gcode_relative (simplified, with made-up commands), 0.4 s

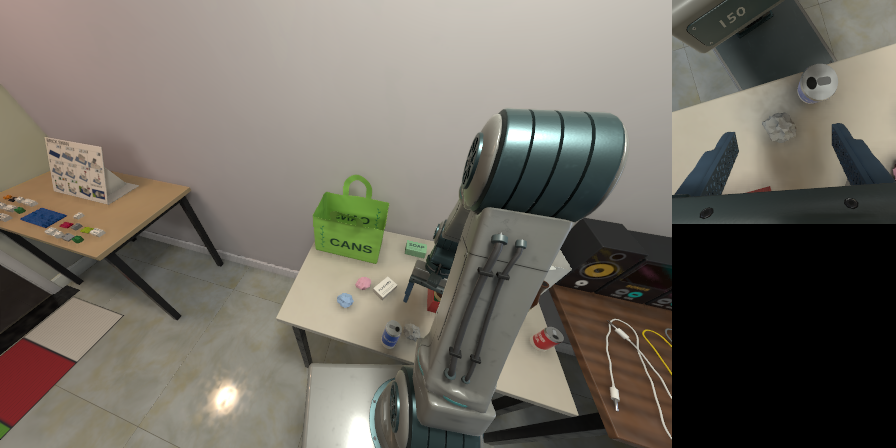R 315 -88 918, -30 15 -94, 47 88 -1, 80. Base. Head 1 44. Camera 6 151 1528, 72 1 -69, 2 -100 0

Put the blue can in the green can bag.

G91 G1 X-16.4 Y51.6 Z-29.1 A1.5 B3.4 C-2.5 S79.5
